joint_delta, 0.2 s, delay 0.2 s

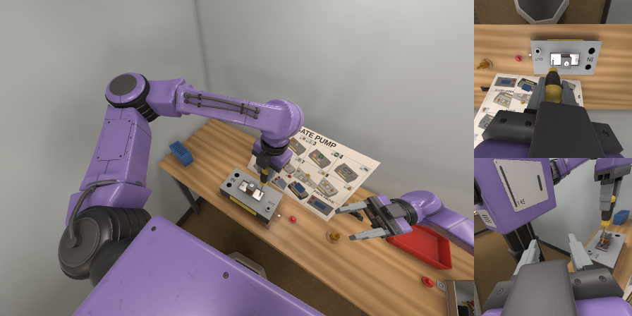R joints 105 65 52 104 143 107 30, 348 -175 260, -60 80 -5, 80 60 0, 56. L joints 109 37 84 118 -40 -106 -85, 395 71 261, 0 0 -100, 31 95 0, 28. Torso joints 802. Base. Camera 116 33 689, 54 27 -80, 45 -89 0

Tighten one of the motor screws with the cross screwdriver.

L494503498502491504495472 B500500500
